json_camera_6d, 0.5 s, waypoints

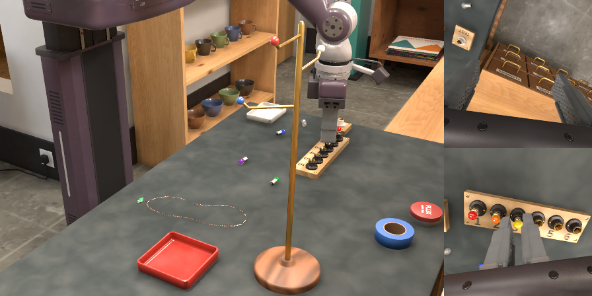R 212 -29 1109, 2 89 45, -15 44 -88, 15. L 273 -284 1272, 0 90 44, 26 -43 87, 94. Camera 526, -1 -89 -45
{"right": {"position": [0.212, -0.029, 1.109], "rotation": [0.988, 0.056, -0.145, -0.155, 0.444, -0.883], "gripper": 0.015}, "left": {"position": [0.273, -0.284, 1.272], "rotation": [-0.966, -0.113, 0.231, 0.257, -0.429, 0.866], "gripper": 0.094}}

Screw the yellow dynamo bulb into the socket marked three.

{"right": {"position": [0.213, -0.033, 1.106], "rotation": [0.676, -0.339, 0.655, 0.737, 0.288, -0.611], "gripper": 0.015}, "left": {"position": [0.274, -0.284, 1.272], "rotation": [-0.966, -0.113, 0.231, 0.257, -0.430, 0.865], "gripper": 0.094}}
